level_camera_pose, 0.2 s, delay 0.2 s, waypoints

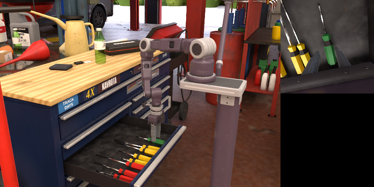R 81 757 1395, 0 100 0, 45 0 89, 44. Camera 801, 0 34 94, 100 1 0
R520689599500600500545500589044

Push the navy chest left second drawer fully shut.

R521672590500600500545500589035
